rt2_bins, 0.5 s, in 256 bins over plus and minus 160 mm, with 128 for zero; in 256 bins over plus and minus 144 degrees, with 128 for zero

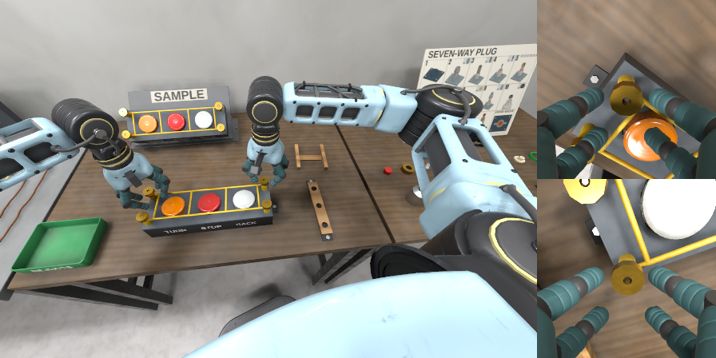R 428 -161 97, 0 0 -100, 63 78 0, 34, tips 18 -25 131, 19 25 131, -19 24 130, -19 -23 130. L 489 131 97, 0 -1 -100, 32 -95 0, 34, tips 18 25 131, 19 -25 131, -19 -23 131, -19 23 131. Base. Camera 122 -31 529, 54 -24 -80, -41 -91 0

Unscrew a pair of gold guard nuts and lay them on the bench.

0 112 128 128 128 128 71 178 128 128 128 128 128 128 128 128 128 128 128 128 136 142 128 128 128 71 179 128 128 128 128 128 128 128 128 128 128 128 128 128 128 128
